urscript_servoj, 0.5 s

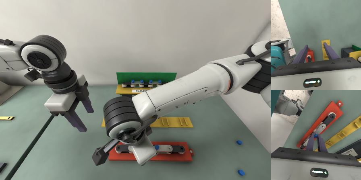R joints 100 2 -99 117 -88 92 -11, 291 -8 74, 15 -21 -97, 81 58 0, 15. L joints 112 58 -101 129 104 -89 -14, 341 220 143, 0 0 -100, 99 11 0, 70. Torso joints 313. Base. Camera 153 9 488, 73 8 -68, 11 -99 0
servoj([1.7407, 0.0280, -1.7295, 2.0488, -1.5373, 1.6110, -0.1916]) # right
rq_move(225) # right
servoj([1.9568, 1.0146, -1.7597, 2.2535, 1.8141, -1.5549, -0.2464]) # left
rq_move(116) # left
set_torso([0.313])
set_base([0.000, 0.000, 0.0000])

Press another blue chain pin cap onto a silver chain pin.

servoj([1.7193, 0.0224, -1.7593, 2.0450, -1.5680, 1.5931, -0.1869]) # right
rq_move(255) # right
servoj([1.9563, 1.0142, -1.7601, 2.2521, 1.8139, -1.5548, -0.2474]) # left
set_base([0.000, 0.000, -0.0001])
